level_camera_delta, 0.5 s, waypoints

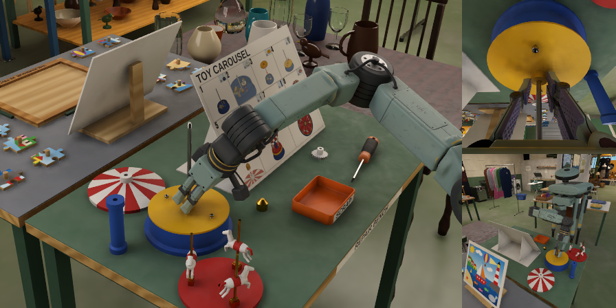R -53 753 1051, -42 85 32, -61 0 -79, 27. Base. Camera 835, 2 52 85, 100 -4 0

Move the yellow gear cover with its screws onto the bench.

R501307500500500500491 B500500500
